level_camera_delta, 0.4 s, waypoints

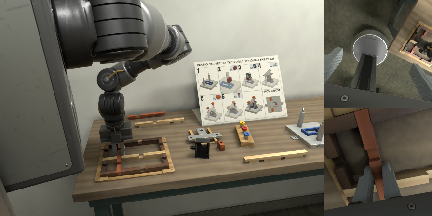R -184 509 728, 0 100 0, 99 0 14, 15. L -464 45 661, 0 100 0, 93 0 37, 110. Base. Camera 525, -2 41 91, 100 5 0

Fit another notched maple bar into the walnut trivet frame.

R500495500500500500519 L500500500 B500500500
